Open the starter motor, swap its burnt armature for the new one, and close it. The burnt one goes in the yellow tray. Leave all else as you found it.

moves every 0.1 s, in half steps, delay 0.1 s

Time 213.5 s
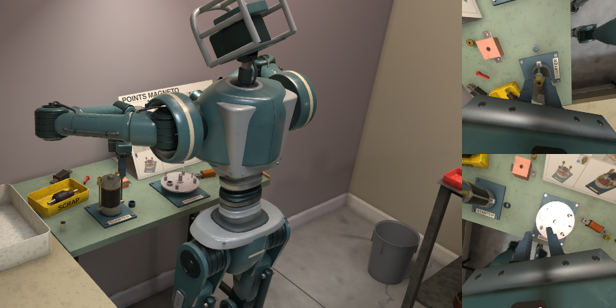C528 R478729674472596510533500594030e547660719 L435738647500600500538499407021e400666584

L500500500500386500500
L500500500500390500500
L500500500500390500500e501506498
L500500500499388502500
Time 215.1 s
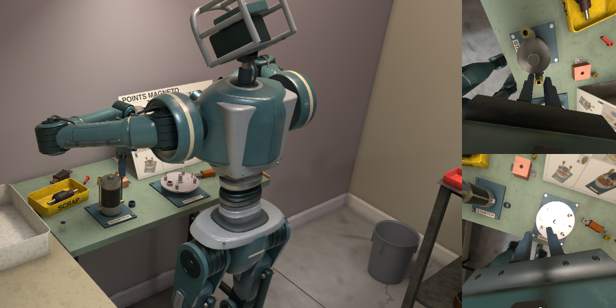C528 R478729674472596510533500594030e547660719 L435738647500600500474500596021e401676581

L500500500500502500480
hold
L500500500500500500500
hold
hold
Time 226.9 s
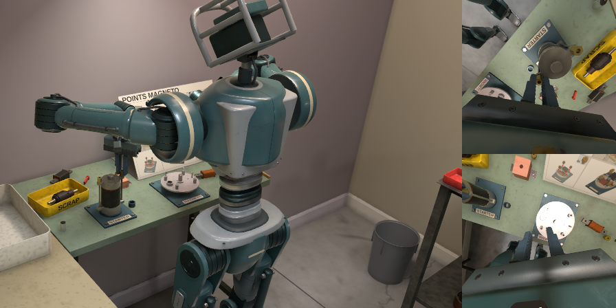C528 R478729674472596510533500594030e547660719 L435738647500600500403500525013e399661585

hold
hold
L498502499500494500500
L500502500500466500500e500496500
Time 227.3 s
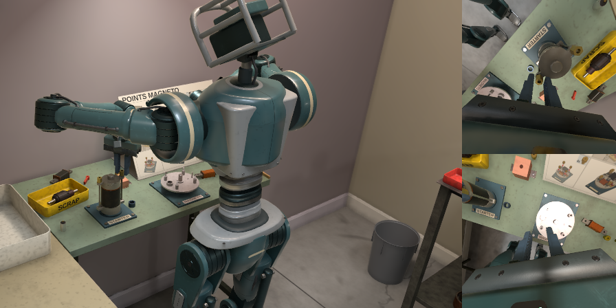C528 R478729674472596510533500594030e547660719 L435738647500600500403500524021e399661585

L500500500500432500500
L500500500500408500500
L500502500500396500500
L500500500500388500500
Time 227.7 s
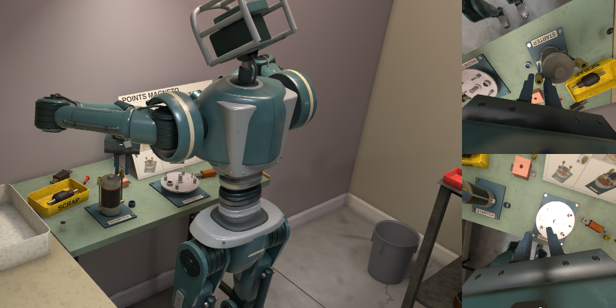C528 R478729674472596510533500594030e547659719 L435738647500600500402500481021e399662585

L500500500500388500500e499506497
L501500498500388500500
L500500500501386498500
L500500500501386498500
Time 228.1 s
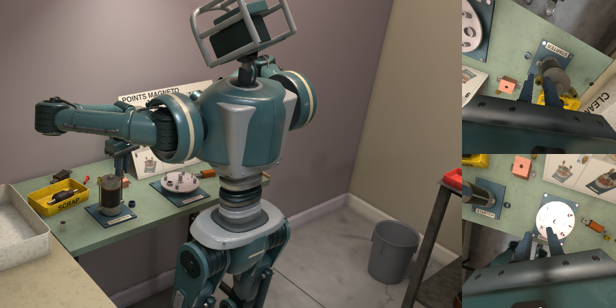C528 R478729674472596510533500594030e547660719 L435738647500600500448500414021e399664585

L500500500500388500500
L500500500500390500500e502506501
L500502500500390500500
L500500500500386500500
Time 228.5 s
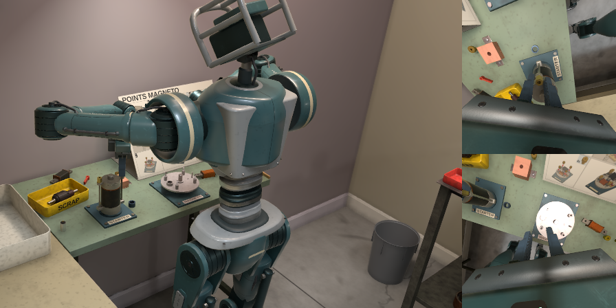C528 R478729674472596510533500594030e547660719 L435738647500600500529500404021e399666584

L500500500500388500500
L500500500500388500500
L500500500500388500500e501506498
L500500500500386500500
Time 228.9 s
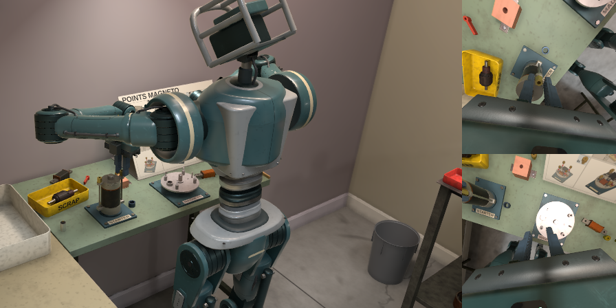C528 R478729674472596510533500594030e547660719 L435738647500600500590500457021e400669583

L499500502500388500500
L500502500500388500500
L501502498500390500500
L500500500500388500500e501508498
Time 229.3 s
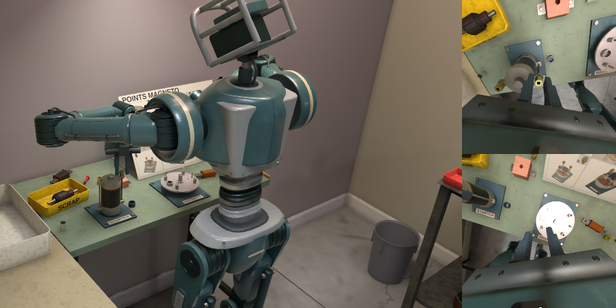C528 R478729674472596510533500594030e547660719 L435738647500600500592500539021e400671582

L500500500500390500500
L500498500500388500500
L500500500500390500500
L500502500500398500500e502506501
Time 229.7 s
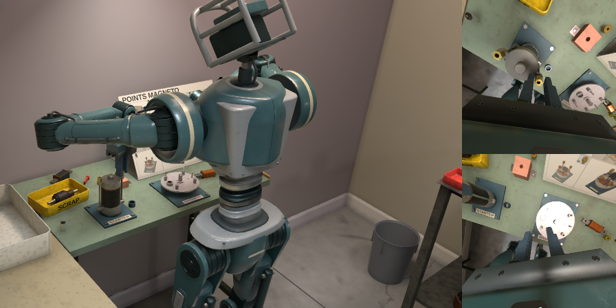C528 R478729674472596510533500594030e547660719 L435738647500600500533500594021e400673582

L500500500500416500500
L500500500500450500500
hold
L500500500
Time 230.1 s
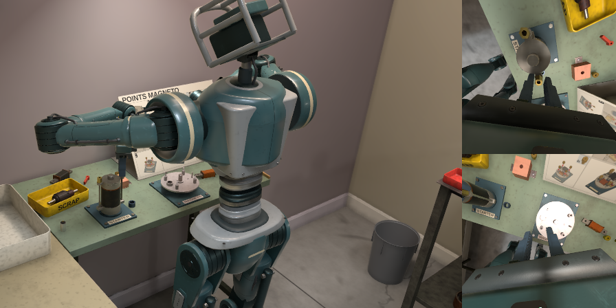C528 R478729674472596510533500594030e547660719 L435738647500600500474500597021e401675581

L502500501500500500500
hold
L500500500
hold
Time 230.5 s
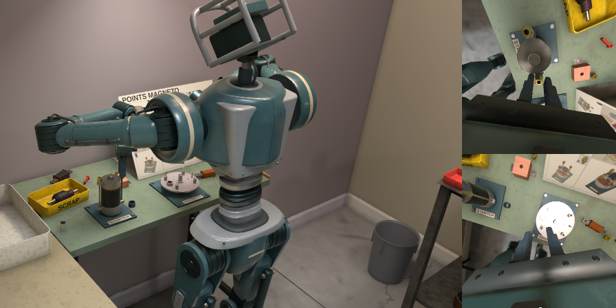C528 R478729674472596510533500594030e547660719 L435738647500600500473500596021e401675581

hold
hold
L498502499
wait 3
L502500501500500500480
hold
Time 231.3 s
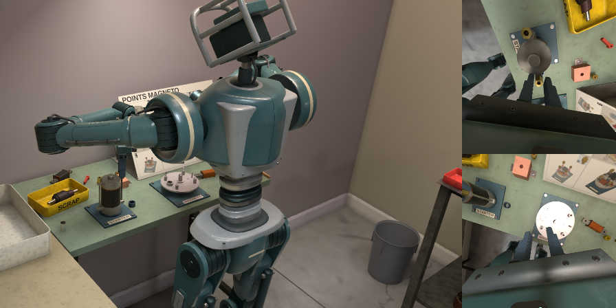C528 R478729674472596510533500594030e547660719 L435738647500600500473500596021e401675581

L500500500
hold
L499500502500518500500
L499500502500552500500
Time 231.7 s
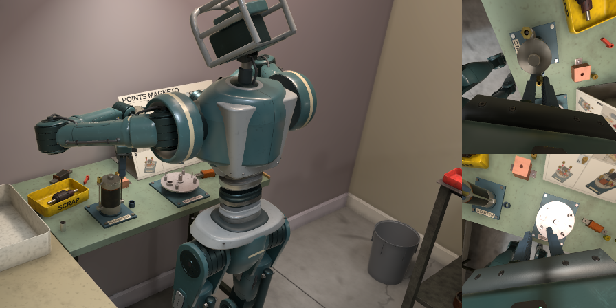C528 R478729674472596510533500594030e547660719 L435738647500600500473500596013e401675581

L499500502500582500500
L499500502500600500500
L499500502500608500500
L499500502500612500500e497482505
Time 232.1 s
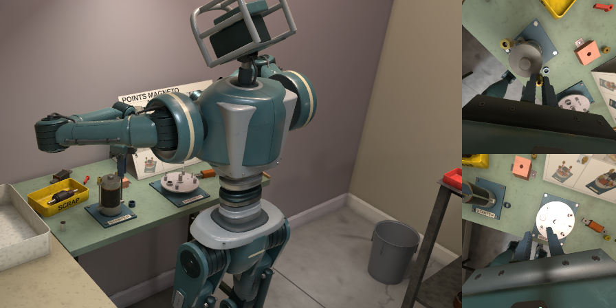C528 R478729674472596510533500594030e547660719 L435738647500600500526500596013e400674582

L499500502500612500500
L499500502500614500500
L499500502500612500500
L499500502500612500500
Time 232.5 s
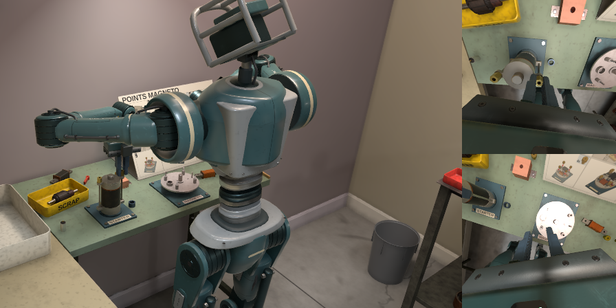C528 R478729674472596510533500594030e547660719 L435739647500600500590500545013e400671582

L499500502500612500500
L499498502500612500500e497482505
L499498502500612500500
L499498502500612500500
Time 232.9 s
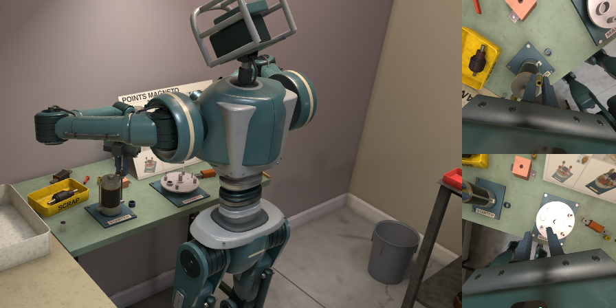C528 R478729674472596510533500594030e547660719 L435739647500600500593500464013e400668583

L499498502500614500500
L499498502500610500500
L499498502500612500500e498484504
L499498502500612500500
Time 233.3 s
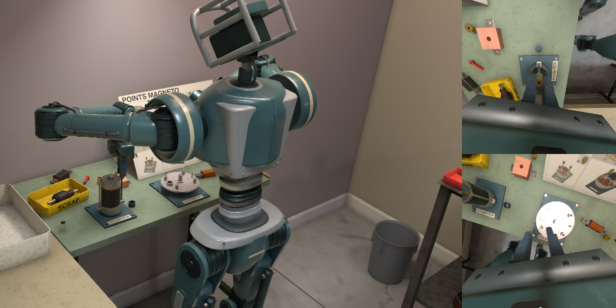C528 R478729674472596510533500594030e547660719 L435739647500600500536500407013e400667584

L499498502500612500500
L499498502500612500500
L500498500500612500500
L500498500500612500500e499488502
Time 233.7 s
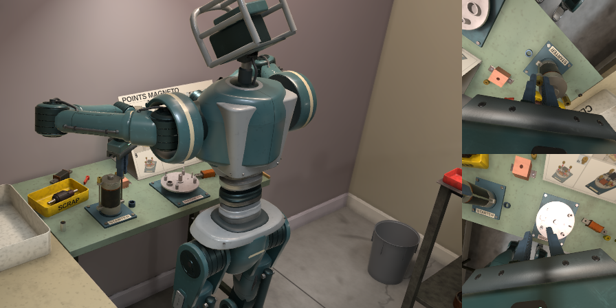C528 R478729674472596510533500594030e547660719 L435739647500600500454500411013e399664585

L500498500500612500500
L500498500500612500500
L500498500500606500500
L500498500500596500500e500486504
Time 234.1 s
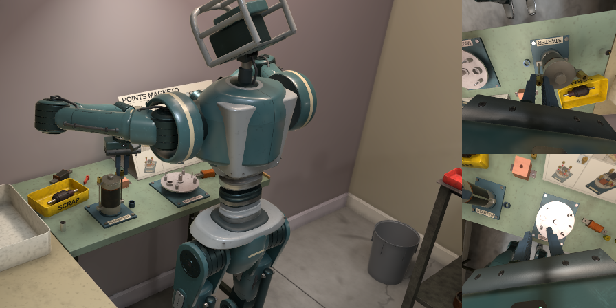C528 R478729674472596510533500594030e547660719 L435739647500600500403500474013e399662585

L500498500500568500500
L500498500500532500500
hold
hold
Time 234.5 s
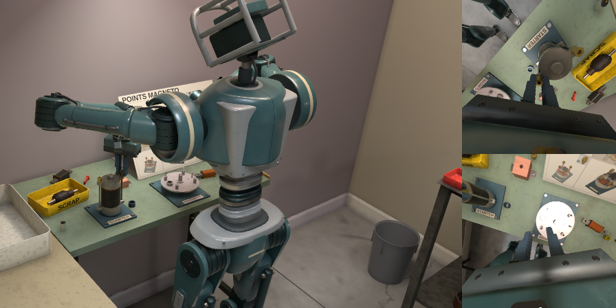C528 R478729674472596510533500594030e547660719 L435739647500600500403500524013e399661586

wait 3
L500496500
hold
hold
L500496500500500500510
L500496500500500500508
hold
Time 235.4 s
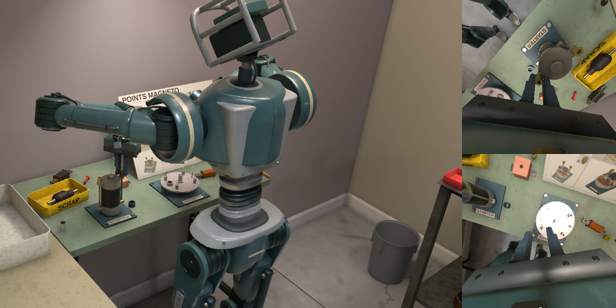C528 R478729674472596510533500594030e547660719 L435738647500600500403500524020e399661586

hold
L500502500500482500500
L500500500500448500500
L500500500500418500500
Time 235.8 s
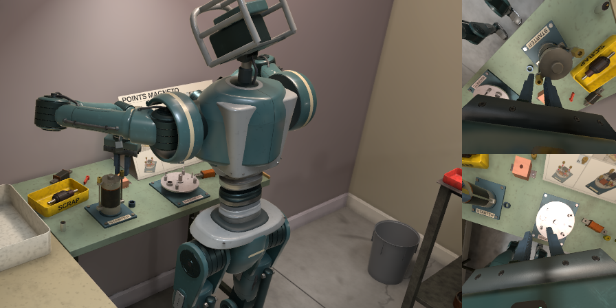C528 R478729674472596510533500594030e547660719 L435738647500600500401500514021e399661586

L500500500500400500500
L500500500500390500500
L500500500500386500500e499504497
L500500500500388500500
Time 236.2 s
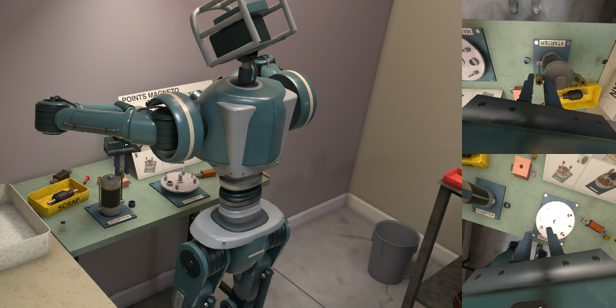C528 R478729674472596510533500594030e547660719 L435738647500600500419500442021e399663585

L500500500501390498500
L500500500500388500500
L501500498500386500500
L500500500500388500500e501506498
